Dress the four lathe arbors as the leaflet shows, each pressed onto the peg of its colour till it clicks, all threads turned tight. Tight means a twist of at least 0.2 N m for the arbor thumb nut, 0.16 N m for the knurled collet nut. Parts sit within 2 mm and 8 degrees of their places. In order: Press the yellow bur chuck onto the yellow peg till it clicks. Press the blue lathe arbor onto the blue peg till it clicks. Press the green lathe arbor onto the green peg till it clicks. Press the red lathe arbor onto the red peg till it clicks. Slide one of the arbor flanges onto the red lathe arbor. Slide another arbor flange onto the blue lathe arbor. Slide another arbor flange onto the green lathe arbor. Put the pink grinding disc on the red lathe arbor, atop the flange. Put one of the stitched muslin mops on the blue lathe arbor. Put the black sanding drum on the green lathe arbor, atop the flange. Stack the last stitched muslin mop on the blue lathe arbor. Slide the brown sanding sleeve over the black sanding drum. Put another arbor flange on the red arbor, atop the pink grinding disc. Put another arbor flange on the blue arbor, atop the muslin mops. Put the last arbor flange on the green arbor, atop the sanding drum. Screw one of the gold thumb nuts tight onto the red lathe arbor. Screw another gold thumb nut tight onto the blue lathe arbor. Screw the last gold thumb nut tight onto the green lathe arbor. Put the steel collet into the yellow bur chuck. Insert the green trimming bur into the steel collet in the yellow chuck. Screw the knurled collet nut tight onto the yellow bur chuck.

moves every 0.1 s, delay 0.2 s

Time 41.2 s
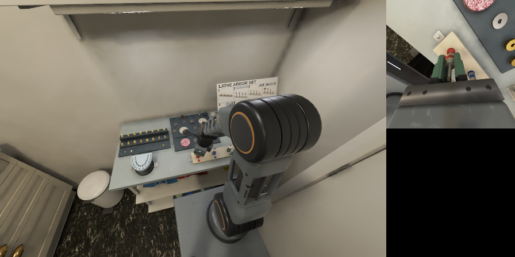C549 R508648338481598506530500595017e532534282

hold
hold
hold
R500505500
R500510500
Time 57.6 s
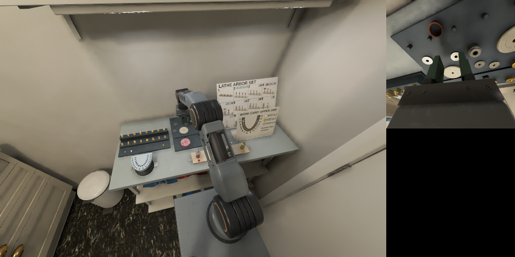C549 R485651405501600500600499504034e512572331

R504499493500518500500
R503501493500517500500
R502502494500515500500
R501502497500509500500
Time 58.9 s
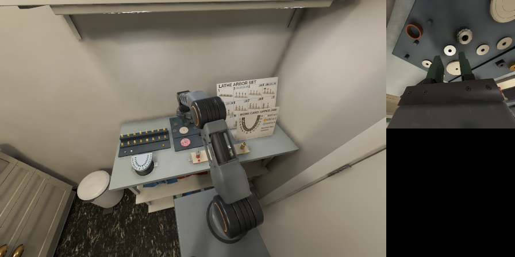C549 R487652400501600500594499467034e514567328

R500514500
hold
R500502500
hold
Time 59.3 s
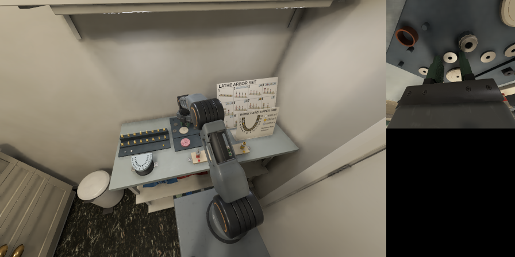C549 R487659400501600500594499467034e513570330

R500500500500500500466
hold
hold
hold
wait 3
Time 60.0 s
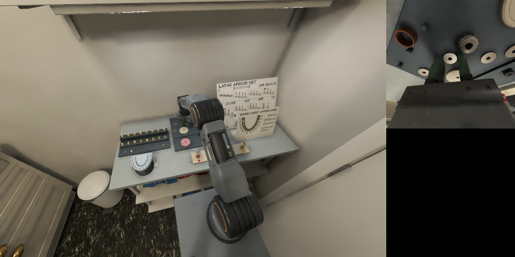C549 R487659400501600500594499467026e513570330

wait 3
R501486498
R504472495
R513468482
R522474470
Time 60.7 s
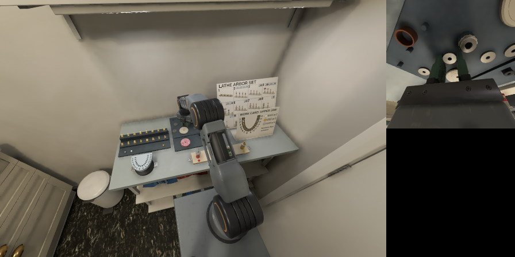C549 R487657400501600500594499467025e513569329

R528480461
R530484458
R530487457
R530487457
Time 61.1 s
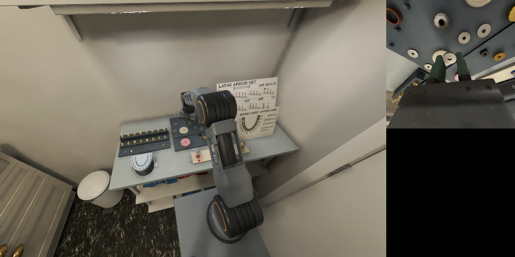C549 R494646391501600501594500467025e519555319

R530487457
R531487457
R531487457
R531488457
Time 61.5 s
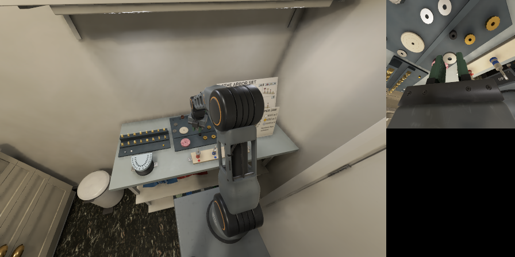C549 R509640371500600501594500467025e526542303

R531488458
R529489459
R525497464
R519506472
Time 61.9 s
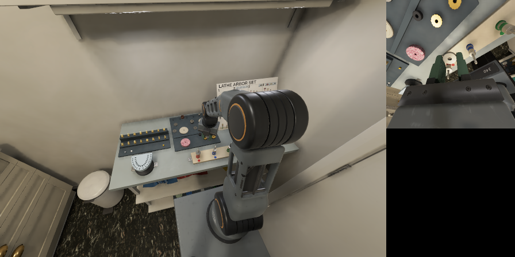C549 R522635353500600501594500467025e533535286

R511508485
R504505495
R501502500
hold
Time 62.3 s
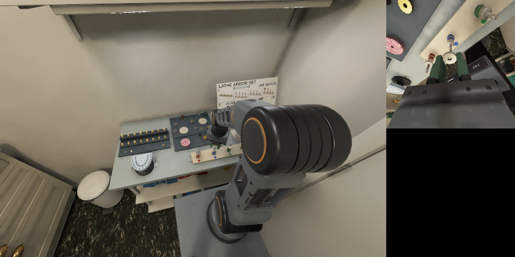C549 R530635341501600500594500467025e535533275

hold
hold
R499504500
R499508500
R500509500
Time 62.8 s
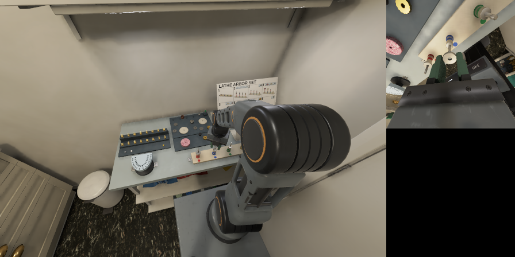C549 R531636341501600500594499467025e535533276

R500507500
R500504500
hold
hold
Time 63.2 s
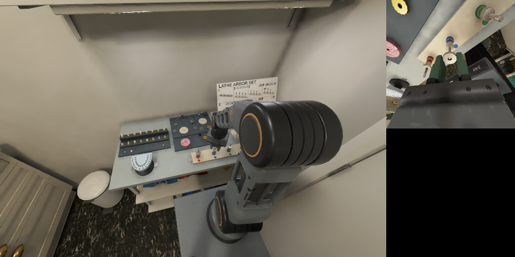C549 R530639341501600500594499467025e535534278

hold
R500506500
R500512500
R500515500
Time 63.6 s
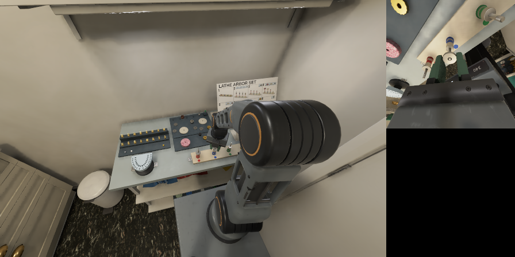C549 R530640341501600500594499467025e535534279

R500514500
R500512500
R500509500500500500510
R500505500500500500509
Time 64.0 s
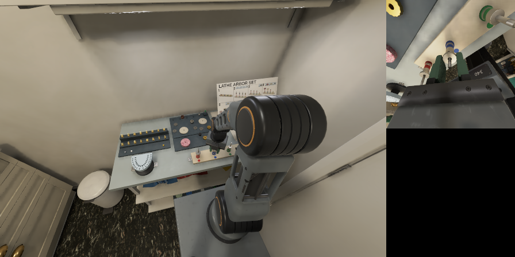C549 R530646341501600500594499467025e534534283

hold
hold
hold
hold
hold
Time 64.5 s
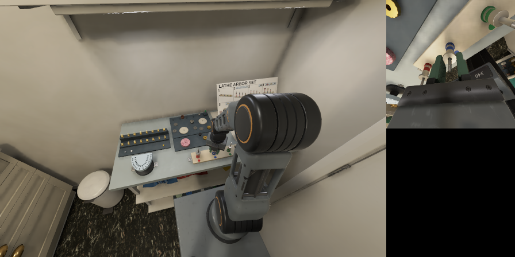C549 R530648342501600500594499467025e534535285

hold
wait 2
R500486500
R500470500
R498458502500499500500
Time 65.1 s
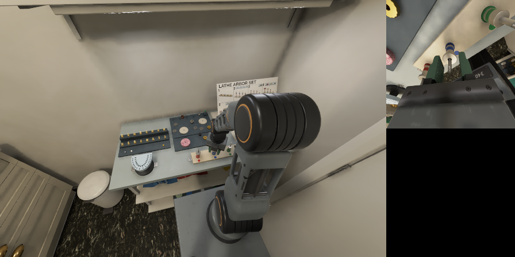C549 R530648341501600500594499467034e534535285

R495455506500498500500
R484469517500495500500
R472489528500492500500
R465506535499490500500
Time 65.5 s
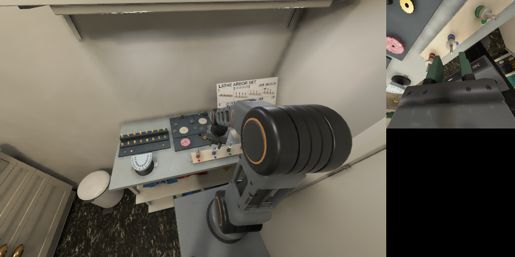C549 R530634342501600500595499468034e535533274

R464513536500490500500
R464515536500490501500
R464515537500490501500
R464516537500489500500
